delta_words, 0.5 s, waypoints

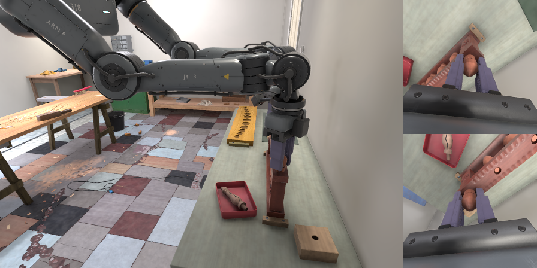R 179 275 484, 0 100 0, 73 0 68, 25. L 256 274 784, 0 100 0, 93 0 38, 25. Base. Camera 1123, -1 38 92, 100 3 0

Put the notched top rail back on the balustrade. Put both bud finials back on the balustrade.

R right 1 up 1 near 1 cw 64 close 25 L right 0 cw 63 close 25 B500500500
